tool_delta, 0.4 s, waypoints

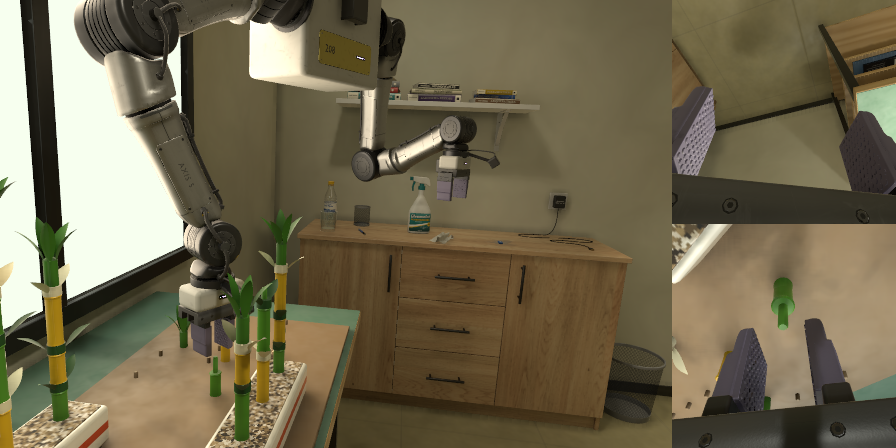R -190 341 717, 0 100 0, -62 0 -78, 32. L 322 132 1240, 0 100 0, -60 0 -80, 94. Base. Camera 441, 1 18 98, 100 -4 0

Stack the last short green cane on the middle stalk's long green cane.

R505501534500500500500 L500500500 B500500500
